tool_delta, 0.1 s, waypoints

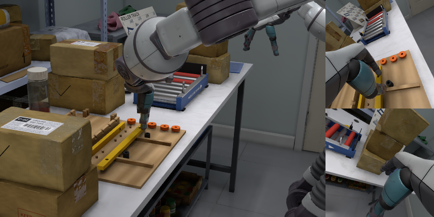R 447 450 2032, 0 100 0, -80 0 60, 119, tips 21 -14 152, 30 130 154, 6 130 155. L -42 544 1378, 0 100 5, -4 5 -100, 14, tips 21 -34 153, 23 -83 155, 9 -54 93. Base. Camera 617, 1 34 94, 100 -3 0

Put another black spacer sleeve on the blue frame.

R500500500500500500500t500500500i500500500m500500500 L500501506500500499501t500500500i500501500m500500499 B501500500
